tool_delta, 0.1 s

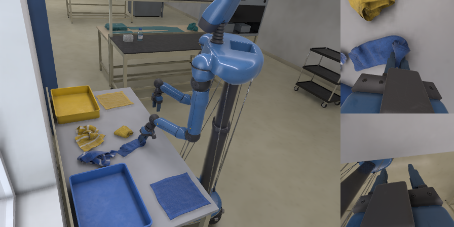R 1 1072 1744, 0 100 0, -51 0 86, 59. L -82 1197 1466, -35 94 5, 88 30 36, 15. Base. Camera 2045, 6 54 84, 99 -11 0

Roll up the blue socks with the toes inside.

R500500500 L501499495486499496498 B500500500
